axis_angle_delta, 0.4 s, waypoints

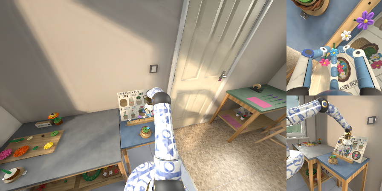R 603 -195 95, 1 0 -100, 100 0 1, 23, tips 0 -20 146, 16 9 146, -17 9 146. Base. Camera 21 117 811, 74 -32 -59, -39 -92 0

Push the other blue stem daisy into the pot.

position: -0.2 0.2 3.3; rotation: 0.17 0.30 0.94 0.3; gripper: 0.8; thumb: 0.0 1.0 -0.5; index: -1.3 -0.7 -0.7; middle: 1.3 -0.7 -0.7
